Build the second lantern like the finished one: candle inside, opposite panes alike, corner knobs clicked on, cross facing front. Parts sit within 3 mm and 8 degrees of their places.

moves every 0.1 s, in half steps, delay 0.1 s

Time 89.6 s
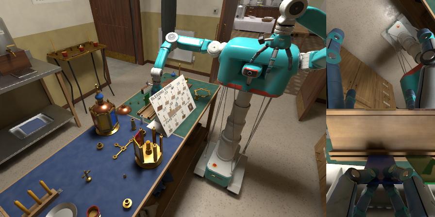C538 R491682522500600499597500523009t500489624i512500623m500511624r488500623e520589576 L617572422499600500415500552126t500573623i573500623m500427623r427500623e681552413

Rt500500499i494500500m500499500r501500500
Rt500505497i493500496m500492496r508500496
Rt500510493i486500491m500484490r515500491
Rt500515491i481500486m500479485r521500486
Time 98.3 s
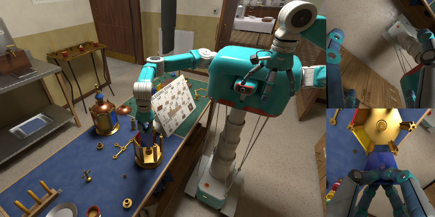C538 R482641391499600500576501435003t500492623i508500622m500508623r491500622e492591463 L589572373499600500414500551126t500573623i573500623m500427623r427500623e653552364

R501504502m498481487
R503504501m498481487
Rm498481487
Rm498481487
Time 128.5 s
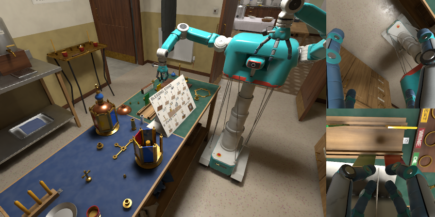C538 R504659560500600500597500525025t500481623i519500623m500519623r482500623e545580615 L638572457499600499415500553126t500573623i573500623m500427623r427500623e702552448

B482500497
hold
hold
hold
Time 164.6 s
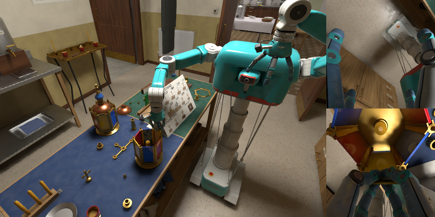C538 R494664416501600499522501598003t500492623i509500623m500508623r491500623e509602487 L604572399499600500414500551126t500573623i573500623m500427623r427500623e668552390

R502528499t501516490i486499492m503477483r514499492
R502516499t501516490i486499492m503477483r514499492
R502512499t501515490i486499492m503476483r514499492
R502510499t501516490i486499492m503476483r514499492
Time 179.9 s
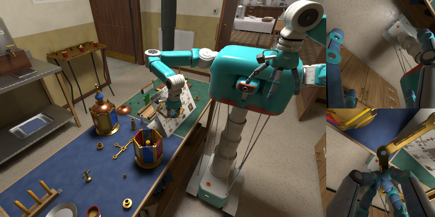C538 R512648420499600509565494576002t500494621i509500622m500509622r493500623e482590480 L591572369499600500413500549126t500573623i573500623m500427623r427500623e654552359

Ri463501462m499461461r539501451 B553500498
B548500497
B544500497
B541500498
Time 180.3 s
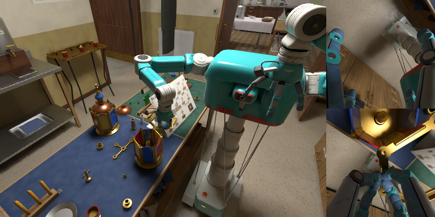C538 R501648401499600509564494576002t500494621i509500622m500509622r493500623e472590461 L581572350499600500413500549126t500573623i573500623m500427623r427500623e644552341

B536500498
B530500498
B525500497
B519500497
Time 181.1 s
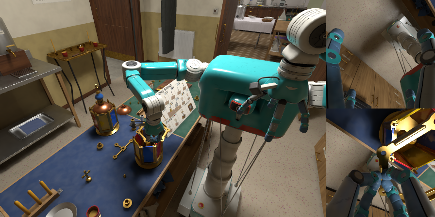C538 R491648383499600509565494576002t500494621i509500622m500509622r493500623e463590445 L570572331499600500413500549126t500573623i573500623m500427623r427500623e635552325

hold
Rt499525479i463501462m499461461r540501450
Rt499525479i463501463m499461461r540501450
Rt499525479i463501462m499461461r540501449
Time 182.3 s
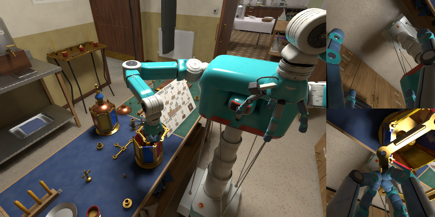C538 R490649385500600509565493575002t500494621i509500622m500509622r493500623e463591449 L571572332499600500413499549126t500573623i573500623m500427623r427500623e635552325

R460540528498504494500t499525479i463501462m499461461r540501448
R472536522t499525479i463501462m499461461r540501448
R485526512501502497500t499525479i463501462m499461461r540501448
R495512504t499525479i463501463m498461461r540501448
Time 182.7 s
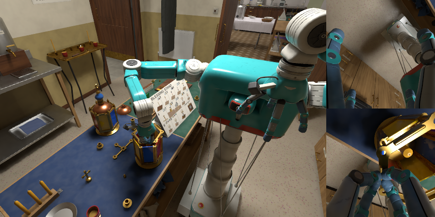C538 R483658389504600508566492574002t500494621i509500622m500509622r493500623e463593455 L570572332499600500413500549126t500573623i573500623m500427623r427500623e635552325

Rt499525479i463501463m498461461r540501448
Rt499525479i463501463m498461461r540501448
Rt499525480i463501463m498461462r540501448
Rt499525480i463502463m498461462r540501448
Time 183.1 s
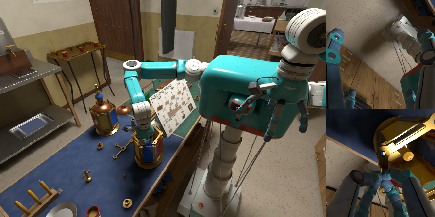C538 R482659389504600508567491574002t500494621i509500622m500509622r493500623e463594455 L570572332499600500413500549126t500573623i573500623m500427623r427500623e635552325

R501498502t499525480i463502463m498461462r540501448
R501502502t499525480i463502463m498461461r540501448
R501504502t499525479i463502463m498461461r540501447
R501504502t499525479i463502463m498461461r540501447
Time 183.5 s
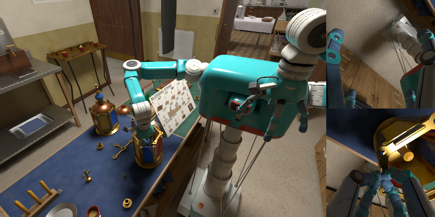C538 R482660389504600508567491574002t500494621i509500622m500509622r493500623e463594455 L570572332499600500413500549126t500573623i573500623m500427623r427500623e635552325

R501506502t499525480i463502463m498461461r540501447
R501508502t499525480i463502463m498461461r540501447
R503508501t499525480i463502463m498461461r540501447
R503508501t499525480i463502463m498461461r540501447
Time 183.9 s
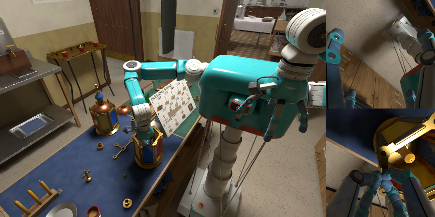C538 R482662389504600508567491574002t500494621i509500622m500509622r493500623e463595455 L570572332499600500413500549126t500573623i573500623m500427623r427500623e635552325

R503508501t499525480i463502463m498461461r540501447
R501508502t499525480i463502463m498461461r540501447
Rt499525480i463502463m498461461r540501447
R501498502t499525479i463502463m498461461r540501446
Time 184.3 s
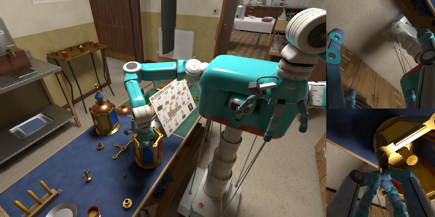C538 R482665389504600508567491574002t500494621i509500622m500509622r493500623e463596454 L570572332499600500413500549126t500573623i573500623m500427623r427500623e635552325

Rt499525479i463502463m498461461r540501446
Rt499525479i463502463m498461461r540501446
R501498502498500501500t499518487i471501477m498469475r534501465
Rt500506497i490501495m499490495r513501493
R501496502t500499500i501500500m500501500r499500500
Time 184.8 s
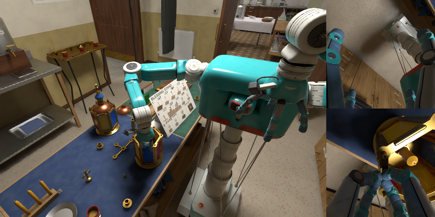C538 R482665389504600507567492574002t500493622i509500622m500509622r493500623e463596455 L571572332499600500413500549126t500573623i573500623m500427623r427500623e635552325

Rt500498500i502500500m500502500r498500500
Rt500497499i503500499m500503499r497500499
Rt500496499i504500499m500504499r495500499
R503494501t500488500i512500500m500511500r486500500
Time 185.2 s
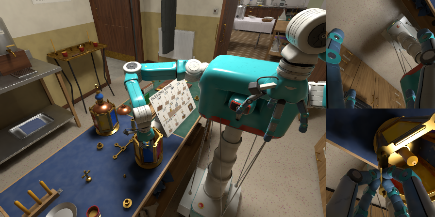C538 R482665389504600507567492574010t500490622i512500622m500512623r490500623e463596455 L570572332499600500413500549126t500573623i573500623m500427623r427500623e635552325

R503482501t500486501i512500501m500511500
R496470500500498500500t500492501i507500501m500507500r491500500
R477464492498492501500i502500501m500502501r497500501
R457466482496486500500
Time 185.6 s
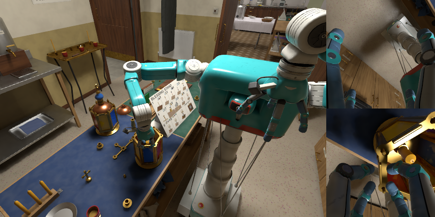C538 R482662389504600508567492574031t500478623i522500623m500522622r478500623e463595455 L571572332499600500413500549126t500573623i573500623m500427623r427500623e635552325

R432480473496480500500
R414498465494474502500r501500500
R408520462493472503500
R416540466493474503500
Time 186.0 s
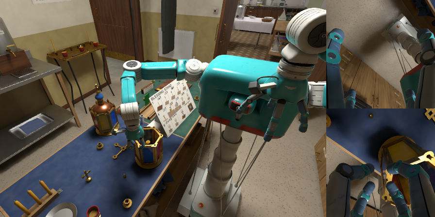C538 R465659382502600504553495585030t500478623i522500623m500522623r478500624e463596451 L570572332499600500413500549126t500573623i573500623m500427623r427500623e635552325

R435564476495478504500
R454584481497484503500
R470596488497490503500
R483598494496494501500
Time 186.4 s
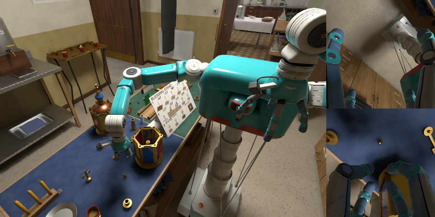C538 R453672376501600501541499591030t500478623i522500623m500521623r478500624e464602446 L571572332499600500413500549126t500573623i573500623m500427623r427500623e635552325

R491594499
R498586501
R500564500
R500540500
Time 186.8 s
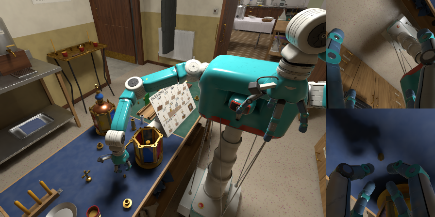C538 R450693375501600500538500592030t500478623i522500623m500521623r478500624e466613442 L570572332499600500413500549126t500573623i573500623m500427623r427500623e635552325

R501516502501500502500
hold
R503496501
hold
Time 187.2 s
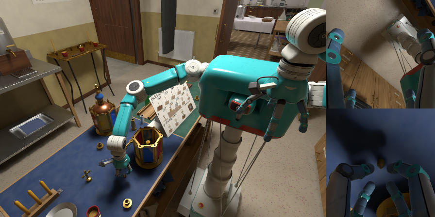C538 R450698375500600500538500592030t500478623i522500623m500521623r478500624e467616440 L571572332499600500413500549126t500573623i573500623m500427623r427500623e635552325

R501502502
R501518502
R501532502
R500536500
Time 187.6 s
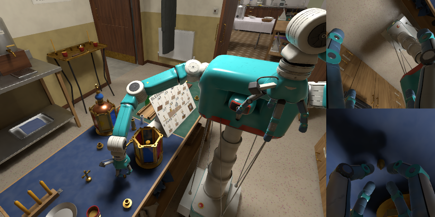C538 R450701375500600500538500592030t500478623i522500623m500521623r478500624e468619439 L571572332499600500413500549126t500573623i573500623m500427623r427500623e635552325

R500534500
R501526502
R503518501
hold
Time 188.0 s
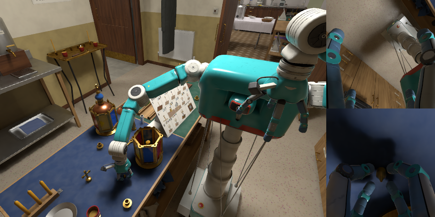C538 R450708375500600500538500592030t500478623i522500623m500521623r478500624e470622437 L570572332499600500413500549126t500573623i573500623m500427623r427500623e635552325

R501500502
hold
hold
Rt500504501i495500500m500494500r506500500
R501496502
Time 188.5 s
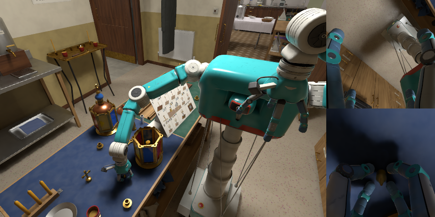C538 R450709375500600500538500592030t500478623i522500623m500521623r478500624e470623437 L570572332499600500413500549126t500573623i573500623m500427623r427500623e635552325

Rt500505500i495500500r506500499
R501496502t500506500i495500500m500494500r506500500
Rt500506500i495500500m500494500r506500500
Rt500505500i495500500m500494500r505500500
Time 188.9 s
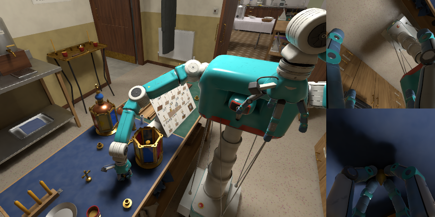C538 R450709375500600500538500592015t500486624i515500623m500514624r486500624e470623437 L570572332499600500413500549126t500573623i573500623m500427623r427500623e635552325

Rt500504500i494500500m500493500r506500500
Rt500505497i494500497m500493496r507500496
Rt500511493i484500490m500483489r516500490
Rt500517489i476500483m500475482r524500483
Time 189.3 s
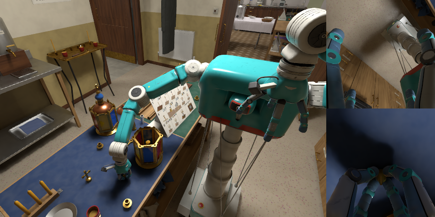C538 R450709375500600500538500592011t500487623i514500624m500511624r489500623e470623437 L570572332499600500413500549126t500573623i573500623m500427623r427500623e635552325

R501494502t500519489i474500483m500474482r525500483
R501484502t500518489m500476483r523500484
R501472502i476500484
R500456500
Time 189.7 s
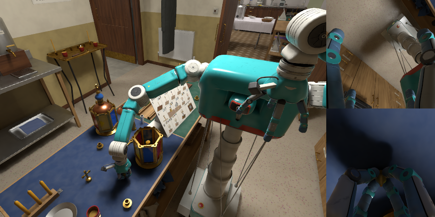C538 R450706376500600500538500592009t500488623i513500623m500510623r490500622e469621438 L570572332499600500413500549126t500573623i573500623m500427623r427500623e635552325

R502440499
R501420502
R503404503
R506394504
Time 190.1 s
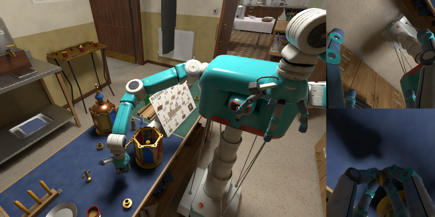C538 R450690375499600500538500592009t500488623i513500623m500510623r490500622e466612442 L570572332499600500413500549126t500573623i573500623m500427623r427500623e635552325

R512394504499498498500
R521394509499496498500e489440526
R533400513500496500500
R548408518500494500500
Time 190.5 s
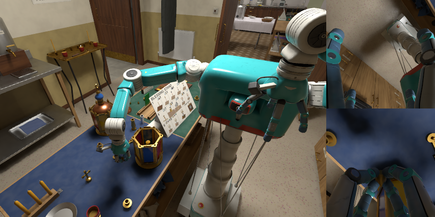C538 R453671377500600499537501593009t500488623i513500623m500510623r490500622e464603447 L570572332499600500413500549126t500573623i573500623m500427623r427500623e635552325

R561420524500490500500
R575436529500488500500
R588454533502488499500
R593470537501486497500
